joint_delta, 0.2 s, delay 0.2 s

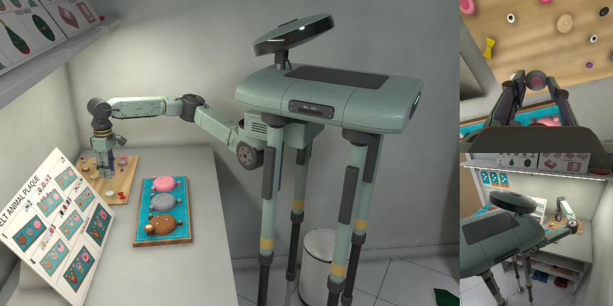R joints 20 101 -83 86 -79 98 -133, 734 232 86, 0 0 -100, 37 -93 0, 41. Torso joints 602. Base. Camera -307 1060 752, 47 -77 -43, -85 -52 1

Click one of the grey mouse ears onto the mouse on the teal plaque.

R524527550656556507617491 B500500500
